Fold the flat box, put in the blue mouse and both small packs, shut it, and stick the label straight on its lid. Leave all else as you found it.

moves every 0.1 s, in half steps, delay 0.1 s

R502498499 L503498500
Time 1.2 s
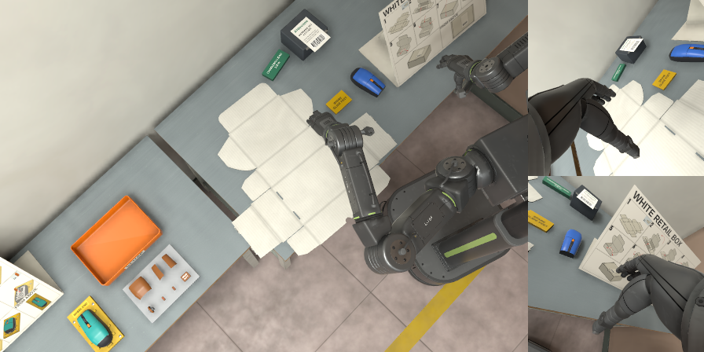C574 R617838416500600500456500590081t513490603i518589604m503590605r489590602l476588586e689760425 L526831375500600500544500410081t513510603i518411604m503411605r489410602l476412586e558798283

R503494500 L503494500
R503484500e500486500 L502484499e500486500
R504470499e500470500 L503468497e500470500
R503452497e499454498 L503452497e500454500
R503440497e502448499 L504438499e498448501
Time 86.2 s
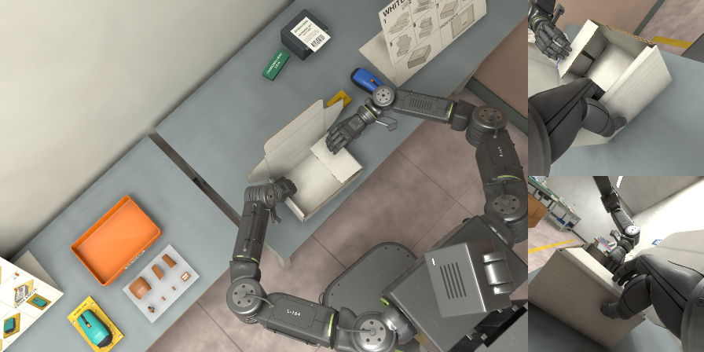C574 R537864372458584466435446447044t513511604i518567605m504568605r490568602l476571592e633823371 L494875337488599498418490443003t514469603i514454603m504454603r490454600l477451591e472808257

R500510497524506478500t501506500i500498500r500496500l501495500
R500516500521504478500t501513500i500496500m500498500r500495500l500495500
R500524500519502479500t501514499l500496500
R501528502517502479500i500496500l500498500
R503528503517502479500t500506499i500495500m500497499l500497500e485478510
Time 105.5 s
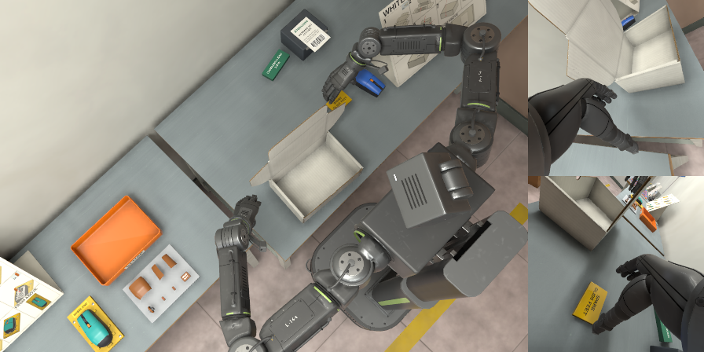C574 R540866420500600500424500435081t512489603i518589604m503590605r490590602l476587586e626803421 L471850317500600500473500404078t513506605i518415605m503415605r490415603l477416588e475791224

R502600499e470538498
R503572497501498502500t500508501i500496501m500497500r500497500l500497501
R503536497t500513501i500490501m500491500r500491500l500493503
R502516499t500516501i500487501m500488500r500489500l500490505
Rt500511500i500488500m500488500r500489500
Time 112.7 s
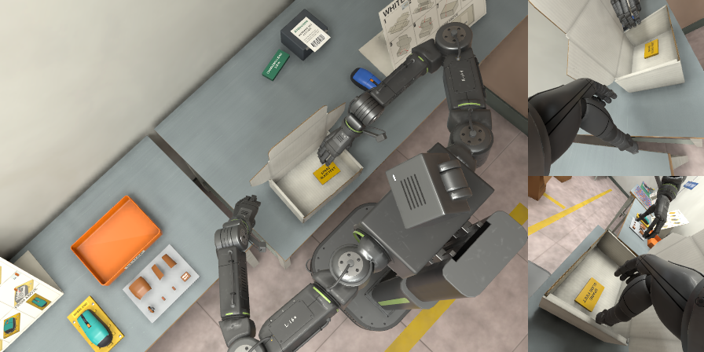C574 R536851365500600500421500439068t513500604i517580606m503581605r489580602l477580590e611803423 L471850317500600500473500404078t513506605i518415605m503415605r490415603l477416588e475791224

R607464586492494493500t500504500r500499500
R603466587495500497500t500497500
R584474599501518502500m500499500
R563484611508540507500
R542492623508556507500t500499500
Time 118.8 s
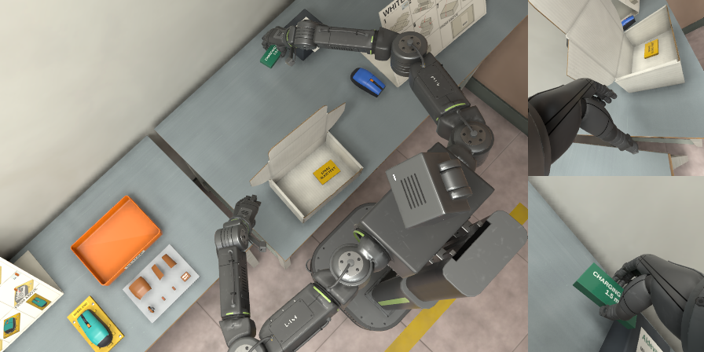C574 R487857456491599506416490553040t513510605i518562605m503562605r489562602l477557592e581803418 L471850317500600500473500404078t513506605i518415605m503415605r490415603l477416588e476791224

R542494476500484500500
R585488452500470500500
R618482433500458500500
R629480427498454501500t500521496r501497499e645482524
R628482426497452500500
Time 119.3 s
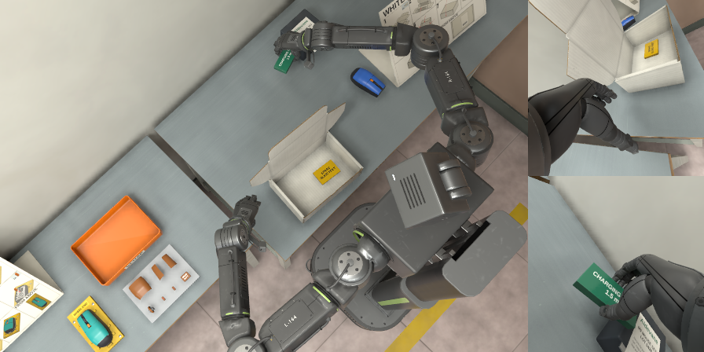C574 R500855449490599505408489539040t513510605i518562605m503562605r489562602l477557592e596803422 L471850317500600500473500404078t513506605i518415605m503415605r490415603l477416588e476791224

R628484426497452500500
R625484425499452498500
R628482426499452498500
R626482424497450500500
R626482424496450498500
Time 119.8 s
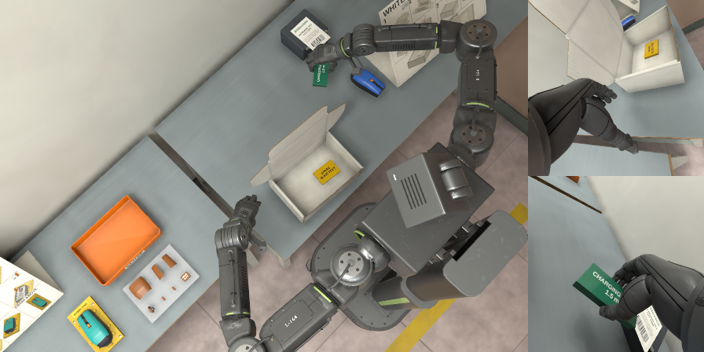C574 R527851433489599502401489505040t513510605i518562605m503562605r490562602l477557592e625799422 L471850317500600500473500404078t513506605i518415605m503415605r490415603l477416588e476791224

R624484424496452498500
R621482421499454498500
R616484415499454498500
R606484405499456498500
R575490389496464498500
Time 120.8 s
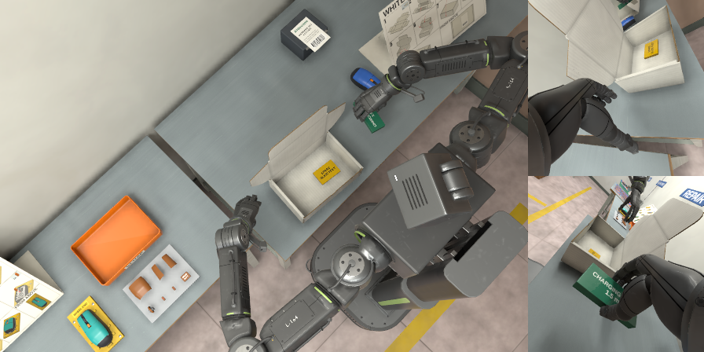C574 R556847388491599494417490446040t512510604i518562605m504562605r490563602l477557592e651795412 L471850317500600500473500404078t513506605i518415605m503415605r490415603l477416588e475791224

R411510389496480498500
R402512394499490498500
R396514399501498502500
R398522405503502503500
R416550421
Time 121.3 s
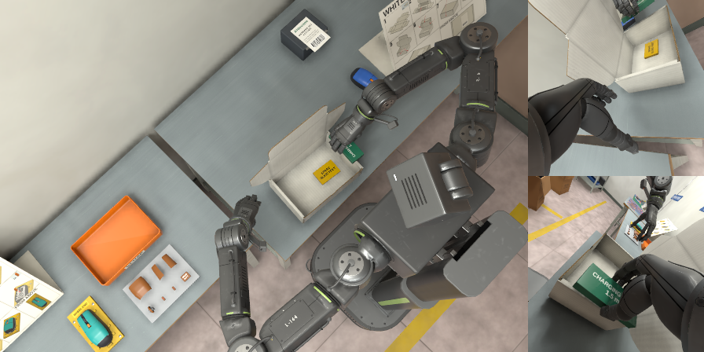C574 R538850368494600493422491439040t511510604i518562605m504562605r490563602l477557592e626801421 L471850317500600500473500404078t513506605i518415605m503415605r490415603l477416588e475791224

R441582442
R469614468e455570482
R489626486e481566479
R499608496
R503574497t501516498i499492499m500495499
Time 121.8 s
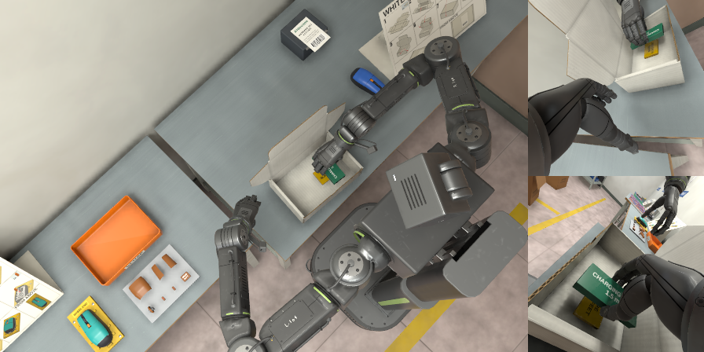C574 R528870359493600493421490439040t511510604i518562605m504562605r490563602l477557592e608815420 L471850317500600500473500404078t513506605i518415605m503415605r490415603l477416588e475791224

R502538499t500505500i500497500m500498500r500499500
R502516499501500502500t500499500i500501500m500501500r500501500l500501500
Rt500499500i500501500m500501500r500502500l500502500
Rt500499500i500502500m500502500r500503500l500503500
Rt500498500i500502500m500502500r500503500l500503500
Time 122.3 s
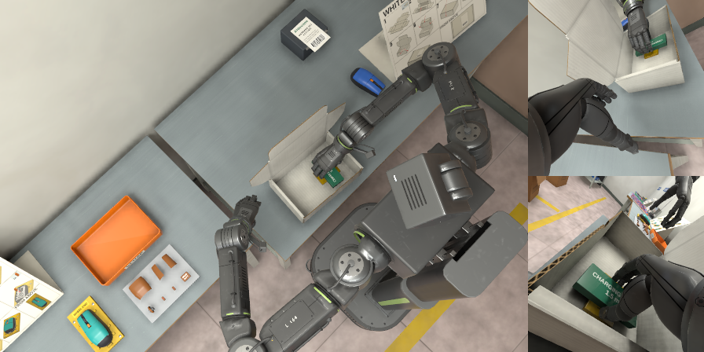C574 R528877358492599494421490439043t512508604i518564606m504564606r490565602l477559592e608819418 L471850317500600500473500404078t513506605i518415605m503415605r490415603l477416588e476791224

Rt500495500i500507500m500507500r500507500l500507500
Rt500494500i500508500m500508500r500507500l500511500
Rt501494500i500506500l500511500
Rt501494500m500502500
hold
Rl500502500
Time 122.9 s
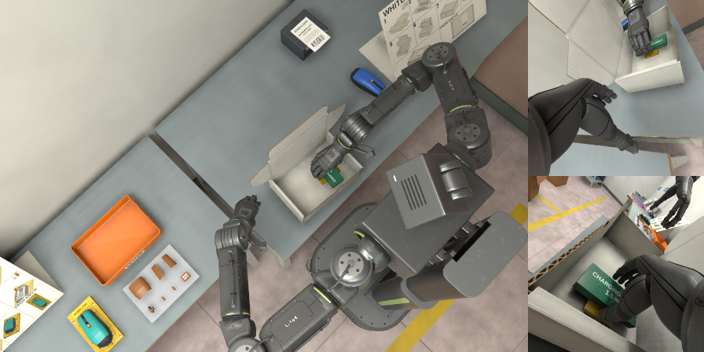C574 R528876358492600494421490439054t512505605i518572606m504572606r490572602l477572592e608819418 L471850317500600500473500404078t513506605i518415605m503415605r490415603l477416588e475791224

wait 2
Rt501499500
hold
Rt501500500
R503490500t500496500i500503500m500504500r500504500l500503499
R503470500t500496499
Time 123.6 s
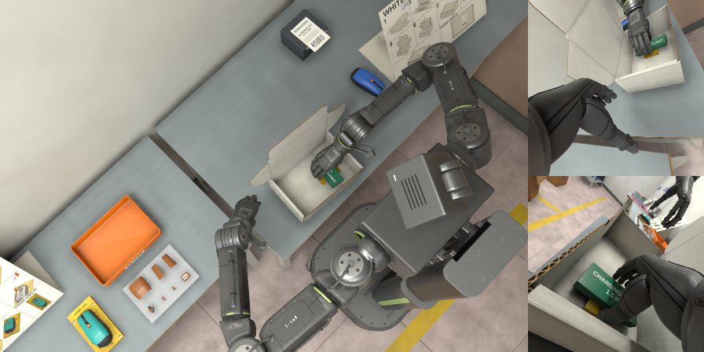C574 R528877359492600494421490439057t513503605i518572606m504572606r490573602l477574592e608820418 L471850317500600500473500404078t513506605i518415605m503415605r490415603l477416588e475791224

R503440500r500503500
R502408499t500502500
R502388499
R502378499t500503501
R504398499t500502500
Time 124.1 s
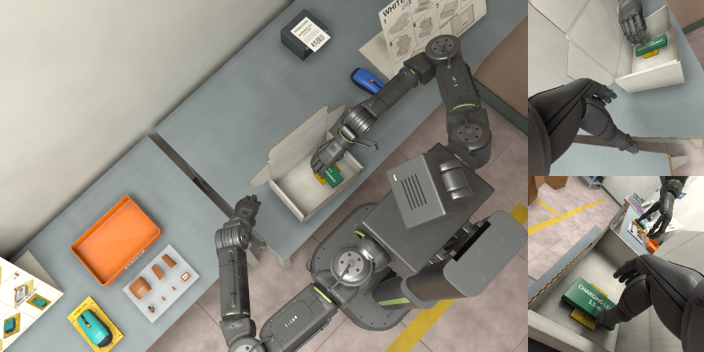C574 R528861359492599494421490439061t513502604i518575606m504576606r490576602l477577591e608814421 L471850317500600500473500404078t513506605i518415605m503415605r490415603l477416588e475791224

R504438499
hold
hold
hold
hold
B499498500
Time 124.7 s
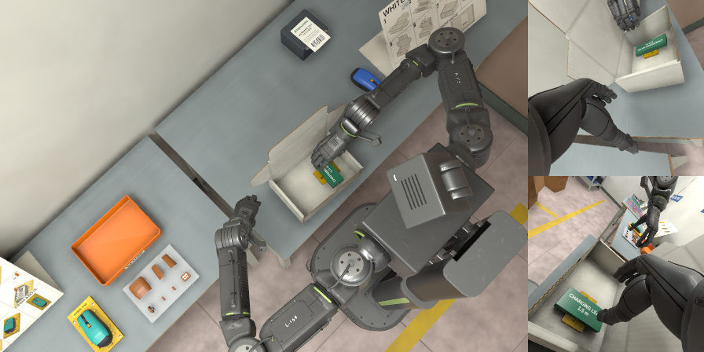C574 R528851359492599494421490439060t513503604i518575606m504576606r490576602l477577591e608807422 L471850317500600500473500404078t513506605i518415605m503415605r490415603l477416588e475791224

B496491500
B491482500
B487472500
B483463500
B479455501
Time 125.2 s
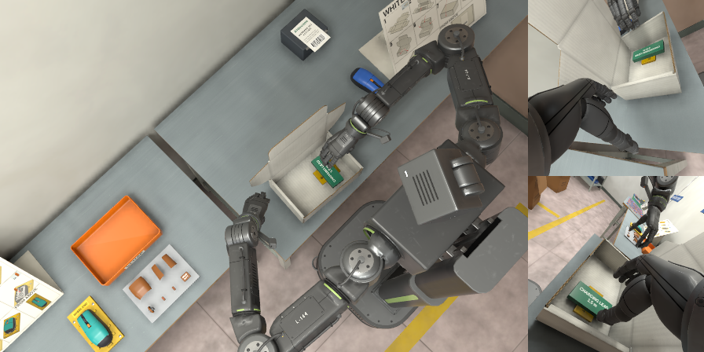C574 R537851361492600494421490439060t513503604i518575606m504576606r490576602l477577591e615807425 L480850320500600500473500404078t513506605i518415605m503415605r490415603l477416588e483791226

B475449501
B473443501
B471439500
R503498500 B470437500
B470437500
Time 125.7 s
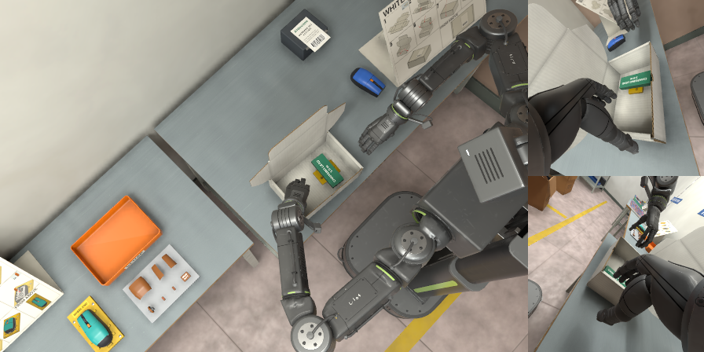C574 R567851372492599494421490439060t513503604i518575606m504576606r490576602l477577591e643807435 L510850330500600500473500404078t513506605i518415605m503415605r490415603l477416588e511791236

B471438501
B472441501
B474445500
B476450500
B480457500
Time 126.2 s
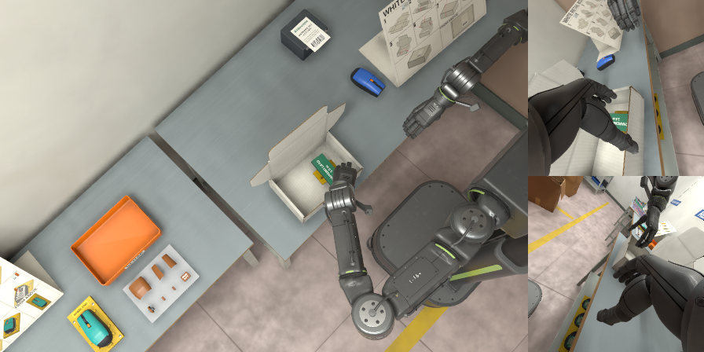C574 R602850384492599494421490439060t513503604i518575606m504576606r490576602l477577591e681807448 L545850342500600500473500404078t513506605i518415605m503415605r490415603l477416588e550791249

B484466501
B488475500
B492484500
hold
hold
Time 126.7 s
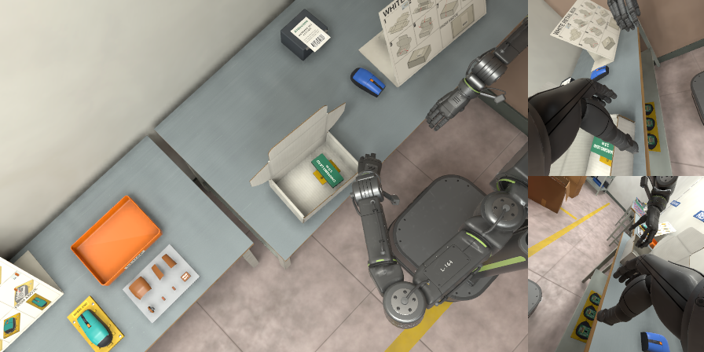C574 R615850388492599494421490439060t513503604i518575606m504576606r490576602l477577591e693807452 L558850346500600500473500404078t513506605i518415605m503415605r490415603l477416588e562791253

hold
hold
hold
hold
hold
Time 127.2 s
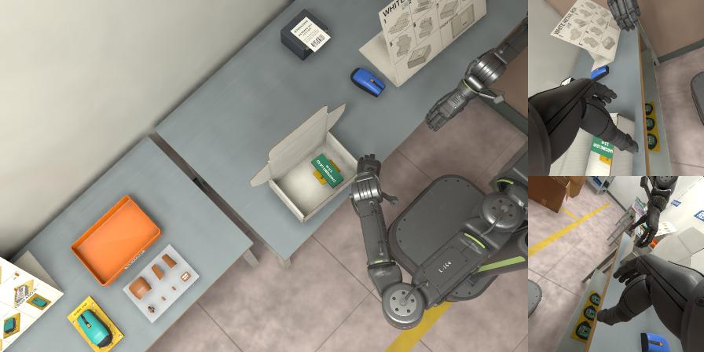C574 R614850388492599494421490439060t513503604i518575606m504576606r490576602l477577591e693807452 L557850345500600500473500404078t513506605i518415605m503415605r490415603l477416588e562791253

hold
R507500505500502500500t500501500i500502499l500499500 L502500506m500501500l500501500
R529498536502510499500t500507500i500496499m500494499r500494500l500492501 L507502543503506503500t500497500i500501500r500502500
R554498570502518496500t500513500i500490499m500489499r500489500l500487501 L510506587503512507500t500491502i500504501m500503501
R572498599503524495500t500512500i500487500m500488500r500489500l500494500 L512510621506516511500t500498500i500501500m500501500
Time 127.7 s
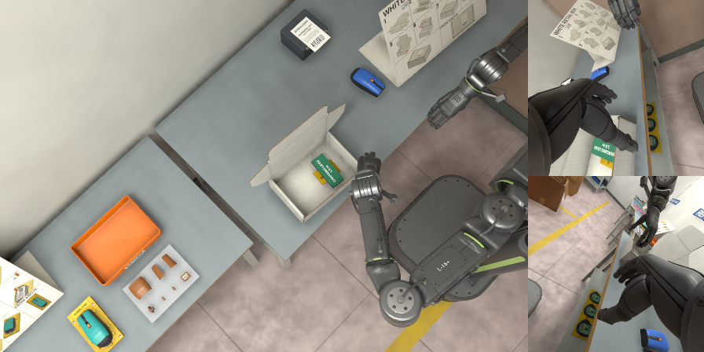C574 R617850392493600495419491443049t513509604i518571605m504570605r490571602l477569592e700806452 L557851351499600501471501404074t513503605i518417606m503416605r490416603l478419589e558792258

R578500610502526493500t500502500i500498500m500499500r500494500l500498500 L514510632506518511500t500494501i500504501m500503500
R580500610502528493500t500508499i500496500m500499500r500495500l500498500 L514512632506518511500t500502500i500499500m500500499
R580500610502528493500t500502500i500497500m500497500 L514510632507518512500t500496500i500502500m500502500
R579500608505528493500t500503500i500497500m500497500 L514512632507518512500t500504499i500499499m500499500e462512635
R579500608505528493500t501509498i500493499m500495499 L514510632507518512500i500499499
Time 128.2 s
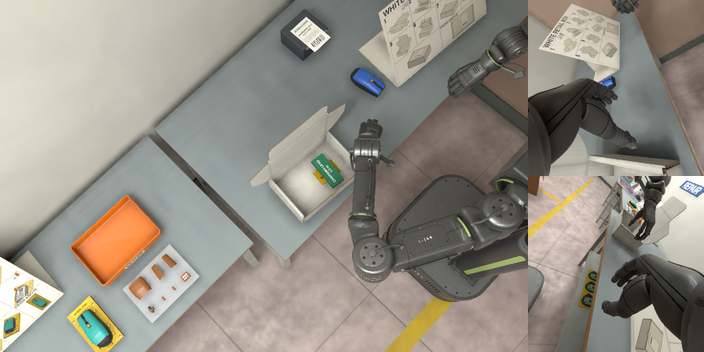C574 R632850414496600497409495458034t513518604i518563605m504564605r490562602l477565592e723800448 L559853377493600504459501409068t513499606i518419606m503419605r490417603l478419589e547796279

R579500608504528492500t499500500i500500501m499500500 L511512632507518512500
R575498604502526493500t500506499i500497500m500498500 L511512632507520512500
R553498573503518495500t499495501i500502500 L511512632509520511500
R529498536t500496501m500499500 L511510632509518511500l499498499
Ri500501500 L511512632509518511500
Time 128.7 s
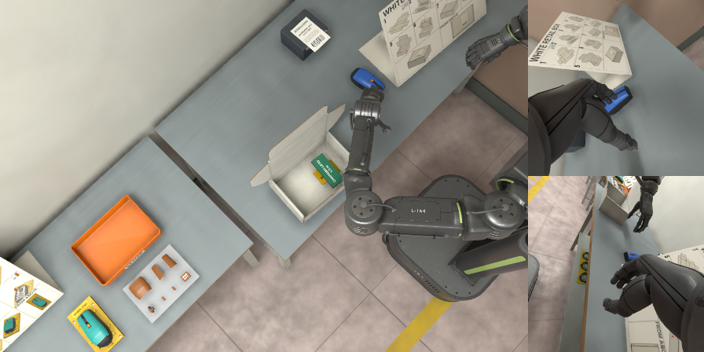C574 R647850435499600500403499475030t512519604i518561605m503561605r490562602l477564592e742793438 L561856409486598511445501416073t513503605i518417605m503418605r490417603l478419589e544800313

L510512631507518512500
L511512629507518512500e545514626
L512510624507516512500
L509506588508512509500
hold
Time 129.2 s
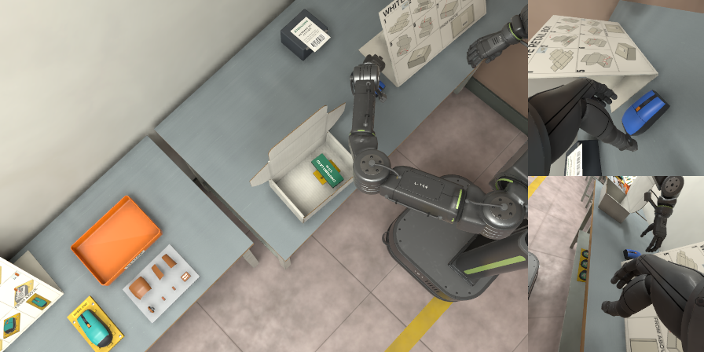C574 R647850435500600500403500475032t513517605i518561605m503561605r490562602l477564592e742793438 L563859434481597516436500423073t513503605i518417605m503418605r490417603l477420590e551803335

R500498497
hold
hold
hold
hold
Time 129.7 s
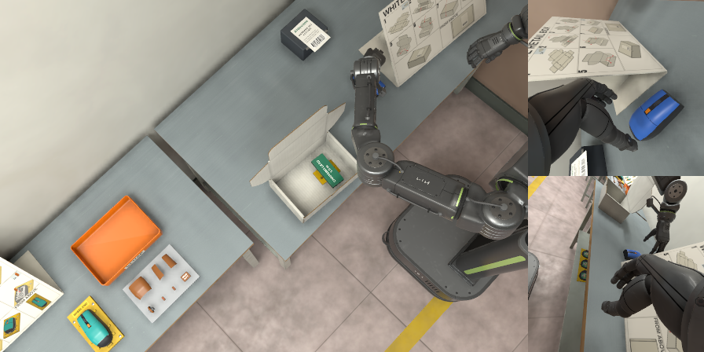C574 R647850435500600500403500475032t513517605i518561605m503561605r490562602l477564592e742793438 L563859437479596518435500424073t513503605i518417605m503418605r490417603l477420590e554804340

hold
L499498498
hold
hold
hold
L502532499
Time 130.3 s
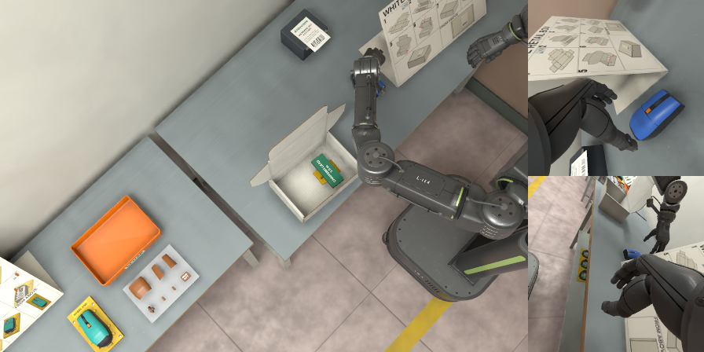C574 R647850435500600500403500475032t513517605i518561605m503561605r490562602l477564592e742793438 L563859437479596518435500424073t513503605i518417605m503418605r490417603l477420590e554804340

L504566502
L506592501
L504596499500498500500
L503580497
L500558497
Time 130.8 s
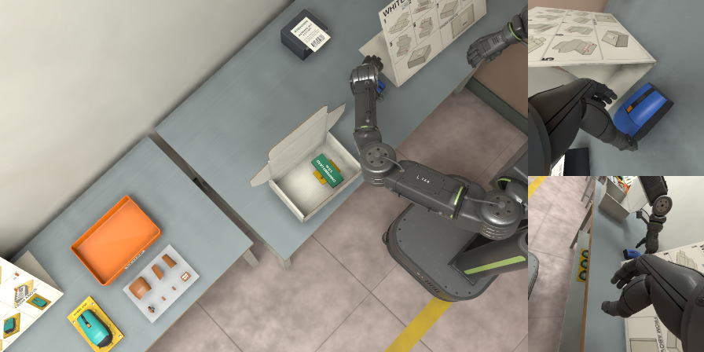C574 R647850435500600500403500475032t513517605i518561605m503561605r490562602l477564592e742793438 L564874438480596518435500424073t513503605i518417605m503418605r490417603l477420590e557811342

L500532497
hold
hold
Lt500499500i500503500m500503500r500502500l499503501
Lt500493500i500509500m500509500r500507500l499509502
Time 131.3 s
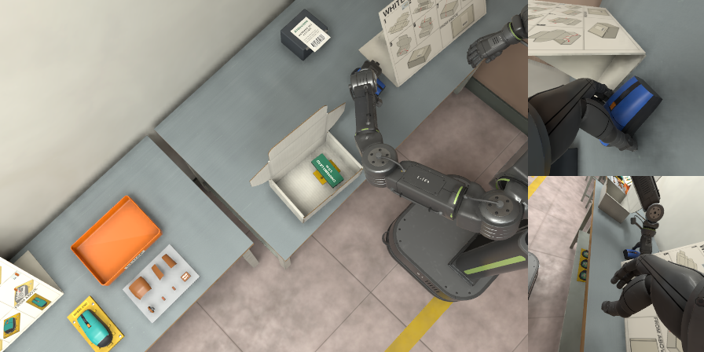C574 R647850435500600500403500475032t513517605i518561605m503561605r490562602l477564592e742793438 L564880438479596518435500424073t513503605i518418605m503418605r490417603l477420590e559816343

Lt500490500i500512500m500512500r500511500l500513502
Lt500490499i500512500m500512500r500511500l500510500
Lt500491499i500512500m500512500r500511500
Lt500496500i500502500m500499500r500505500l499497499
Lt500484500i500505500m500500499
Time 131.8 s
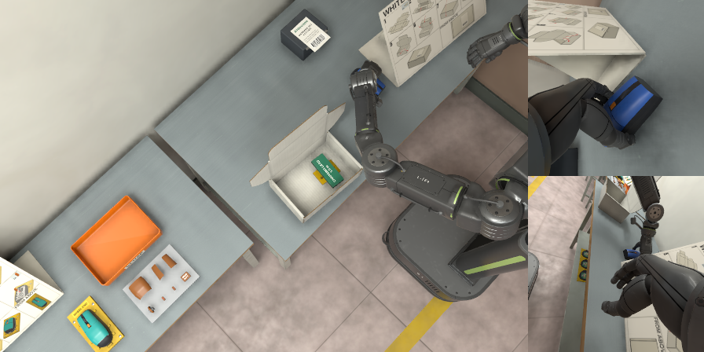C574 R647850435500600500403500475032t513517605i518561605m503561605r490562602l477564592e742793438 L564880438479596518435500424054t513497604i518431605m503431606r490431603l477435592e559816343

Lt501472498i500509499m500502499r500503499
L500494497t501472497i500511499m500505499
L500478497t501472496i499516498m500509499l500501500e494482502
L500458497l500503500
L500430497
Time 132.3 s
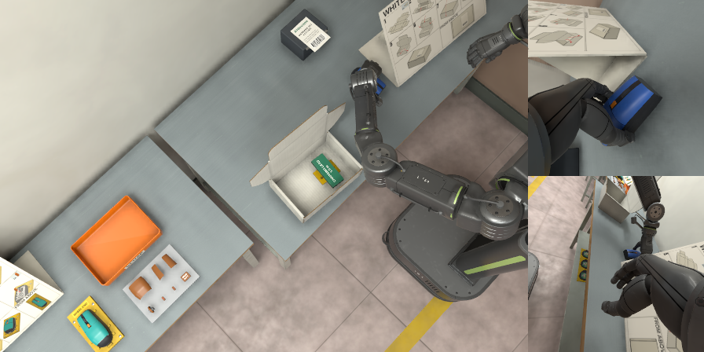C574 R647850435500600500403500475032t513517605i518561605m503561605r490562602l477564592e742793438 L564878438479596518435500424052t514494605i517429605m503429605r489430602l477431592e559815343

L502410496i500516498
L500396497t500473496
L500398497
L500426497
L500460497
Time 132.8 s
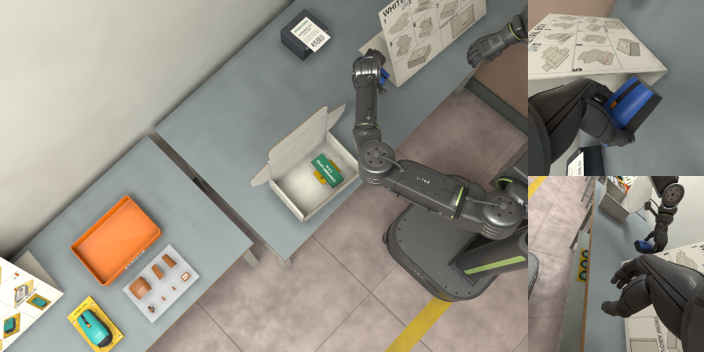C574 R647850435500600500403500475032t513517605i518561605m503561605r490562602l477564592e742793438 L564858438479596518435500424052t514494605i517429605m503429605r489431602l477434592e554804341

hold
Lt499472495
hold
hold
L516492462500502500500e482486471
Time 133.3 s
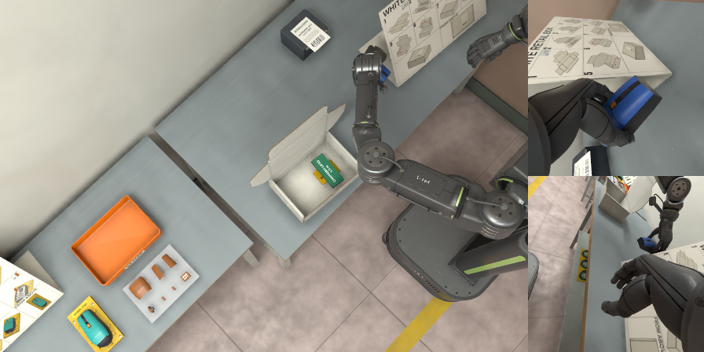C574 R647850435500600500403500475032t513517605i518561605m503561605r490562602l477564592e742793438 L564857438479596518435500424052t513494605i517429605m503429605r489430602l477434592e554803341

L531484427500504500500e465474441
L543478397
L546476388500504500500
L548476387499506498500
L548478390499506498500
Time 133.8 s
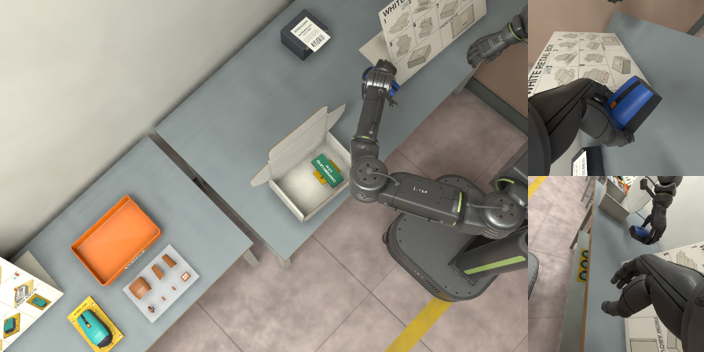C574 R647850435500600500403500475032t513517605i518561605m503561605r490562602l477564592e742793438 L570853422479596519434500425052t513494605i517429605m503429605r489430602l477434592e548799328

L548478390499506498500
L544478395
L532484425499504498500
hold
L507498487
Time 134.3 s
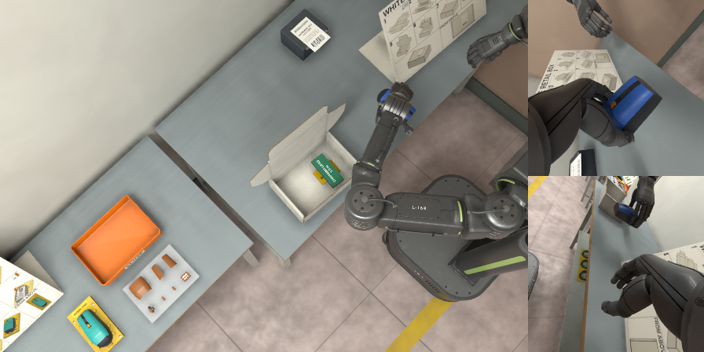C574 R647850435500600500403500475032t513517605i518561605m503561605r490562602l477564592e742793438 L579849402480596520431500427052t513494605i517429605m503429605r489430602l477434592e544796311

Lt499473496m501509499r501504500
L500498497
hold
B500502500
B500509499
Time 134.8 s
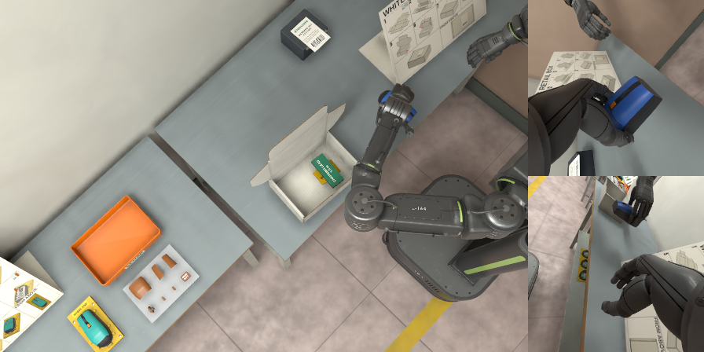C574 R647850435500600500403500475032t513517605i518561605m503561605r490562602l477564592e742793438 L580849402480596519431500428052t512494605i518430605m504429605r490430602l477434592e543796309

B500519497
L498500494500500500500 B500529496
B499538495
B499547495
B500555493
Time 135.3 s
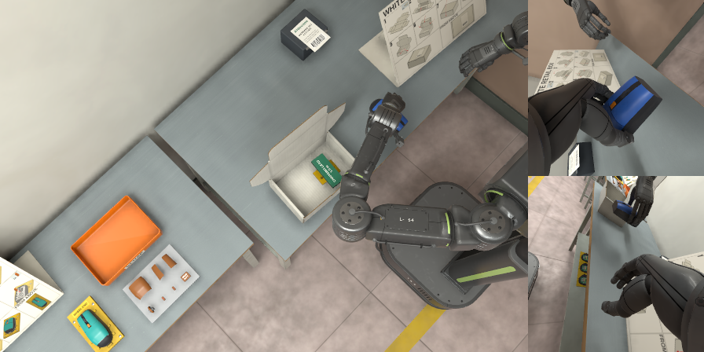C574 R639850426500600500403500476032t513517605i518561605m503561605r490562602l477564592e735793429 L571850393480596519430500429052t512494605i518430605m504429605r490430602l477434592e535796303

B500561492
B499565492
B499569492
B500571491
B500571491
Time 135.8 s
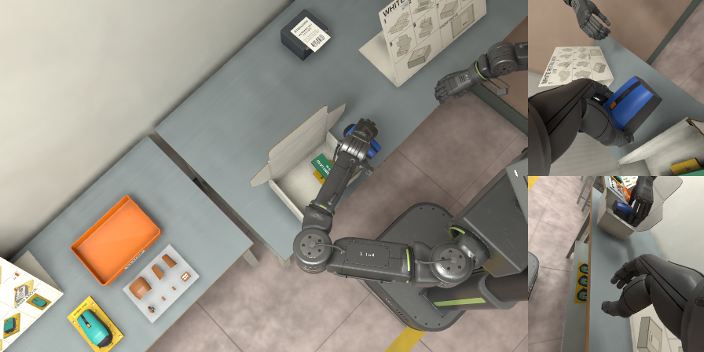C574 R618850403500600500402500479032t513517605i518561605m503561605r490562602l477564592e715793405 L549849373481596520428500431052t512494605i518430605m504429605r490430602l477434592e512796284

L499498498 B500570491
B500568492
B499564492
Lt501473496 B499558493
B500551494
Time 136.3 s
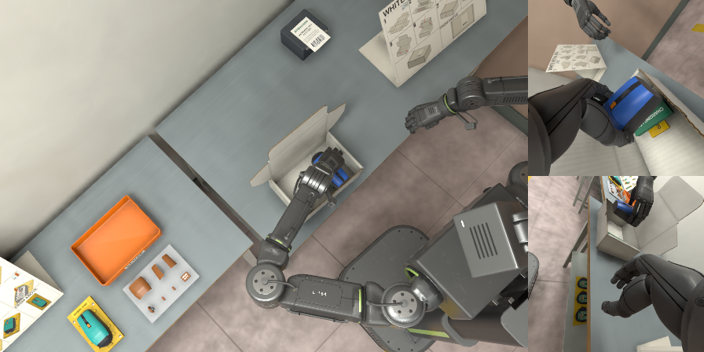C574 R594850380500600500402500482032t513517605i518561605m503561605r490562602l477564592e692793379 L525849352482596520426500433052t512494605i518430605m504429605r490430602l477434592e485796264

B500544495
B500535495
B500525496
B500515498
hold
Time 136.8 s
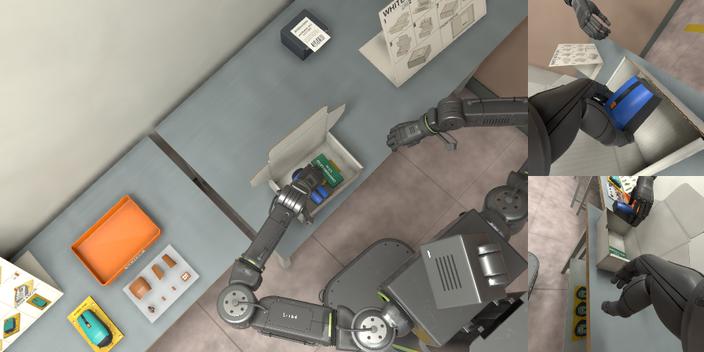C574 R581850368500600501401500484032t513517605i518561605m503561605r490562602l477564592e677793363 L511849340482596521425500434052t513494605i518430605m504429605r490430602l477434592e468796253

hold
hold
hold
hold
L484526513
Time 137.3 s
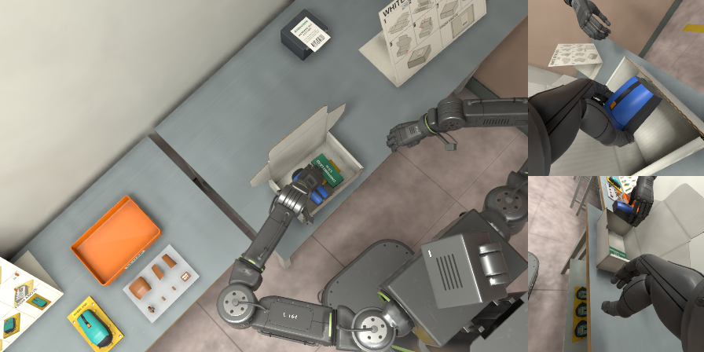C574 R582850368500600500401500484032t513517605i518561605m503561605r490562602l477564592e676793362 L512849341482596520425500434052t513494605i518430605m504429605r490430602l477434592e467796252

L473556530
L473586530
L484600518
L494606505
L500604497e513548513
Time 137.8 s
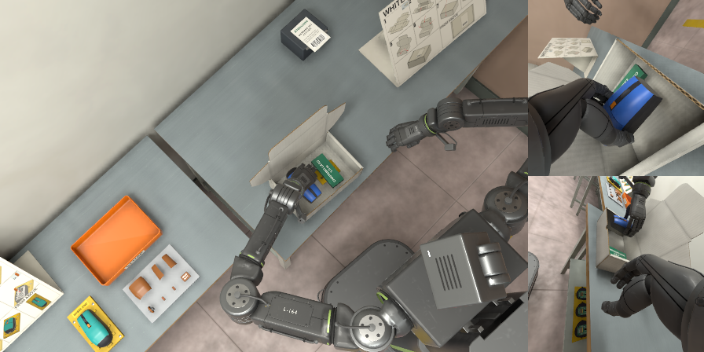C574 R582850368500600500401500484032t513517605i518561605m503561605r490562602l477564592e676793362 L507864345482596520425500434052t513494605i518430605m504429605r490430602l477434592e469802256

L502586496e512538511
L502562496t501479498i500512499m500507499r500503500
L502534499t500493500i500504500m500502500r500501500
Lt500501500i500499500m500499500r500499500l500499500
Lr500498500l500498500
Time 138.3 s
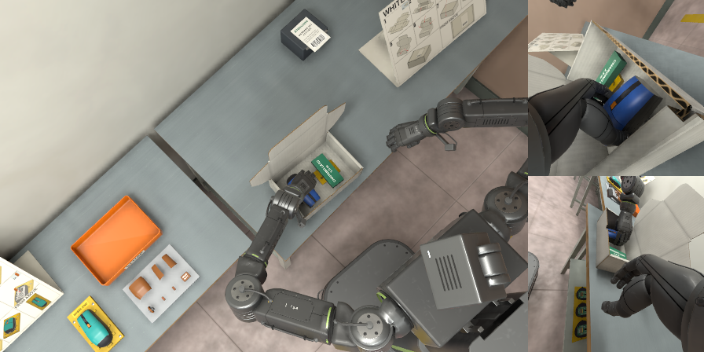C574 R582850368500600500401500484032t513517605i518561605m503561605r490562602l477564592e676793362 L507879345482596520425500434054t513495605i518429605m504429605r490430602l477434592e471810258

Lt500501500i500498500m500498500r500498500l500497500
Lt500502500i500498500m500497500r500497500l500497500
L500498497t500505500i500493500m500494500r500493500l500494500
Li500494500r500493500l500490499
Lt500502500
Lt500499500
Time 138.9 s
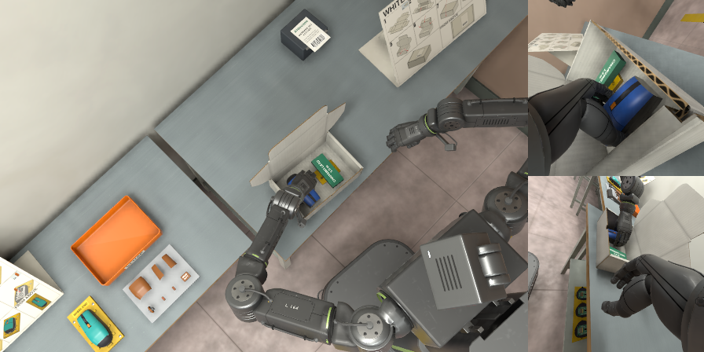C574 R582850368500600500401500484032t513517605i518561605m503561605r490562602l477564592e676793362 L507879345482596521425500434066t513501605i518422605m504423605r490423602l477425592e471810258

Ll500498499
hold
hold
R468472495497510505500 L500458497
R435444493493520511500 L500416497
R410422490491526515500 L499384498
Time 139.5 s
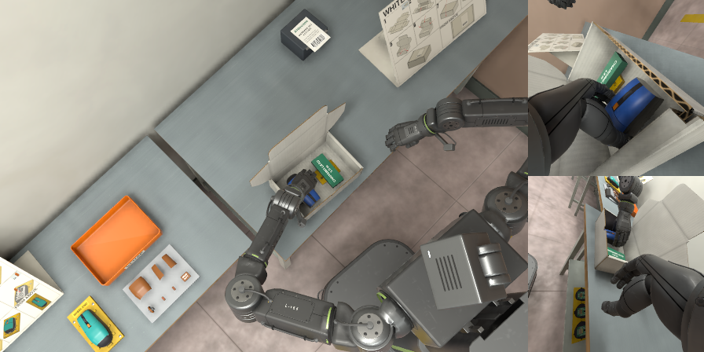C574 R579848368499600499401498487032t513517605i518561605m503561605r490562602l477564592e676793363 L507876345482596521425500434066t513500605i518421605m504422605r490421602l477420590e471810257

R403416488490528516500 L495380491t500498500i500502500m500503500r500502500l500509502
R402414486488530517500 L487396467503500500500t500492500i500508500m500508500r500508500l500511502
R403414488489530519500 L473418437504502502500t500489500i500512500m500512500r500511500e481454425
R403416488489530519500 L459448410507502505500t500489500i500510500m500507500r500510500l500504500e484466397
R402416486489530519500 L451474398507504505500t500494500i500502500m500502500e491478384
